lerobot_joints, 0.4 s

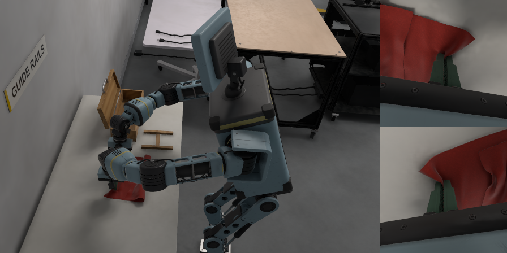R joints 92 12 -81 64 -101 75 -39, 570 -21 15, -2 23 -97, -100 1 3, 4. L joints 111 23 -115 73 -77 61 -45, 570 140 14, -3 -11 -99, 100 -2 -3, 4. Torso joints 437. Base. Camera 291 1263 1331, -2 -77 -63, -100 -4 8
{"right_j1.pos": 92.0, "right_j2.pos": 12.0, "right_j3.pos": -81.2, "right_j4.pos": 64.5, "right_j5.pos": -100.8, "right_j6.pos": 75.2, "right_j7.pos": -39.2, "right_grip.pos": 3, "left_j1.pos": 111.4, "left_j2.pos": 22.6, "left_j3.pos": -115.2, "left_j4.pos": 72.7, "left_j5.pos": -77.2, "left_j6.pos": 61.2, "left_j7.pos": -44.8, "left_grip.pos": 3, "t1.pos": 436.5, "forward.pos": 0.0, "left.pos": 0.0, "turn_left.pos": 0.0}

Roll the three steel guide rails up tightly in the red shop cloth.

{"right_j1.pos": 93.5, "right_j2.pos": 17.1, "right_j3.pos": -81.3, "right_j4.pos": 78.9, "right_j5.pos": -102.1, "right_j6.pos": 77.6, "right_j7.pos": -29.8, "right_grip.pos": 5, "left_j1.pos": 116.6, "left_j2.pos": 27.6, "left_j3.pos": -116.1, "left_j4.pos": 85.6, "left_j5.pos": -80.0, "left_j6.pos": 61.1, "left_j7.pos": -37.0, "left_grip.pos": 5, "t1.pos": 436.5, "forward.pos": -0.1, "left.pos": -0.2, "turn_left.pos": 0.0}
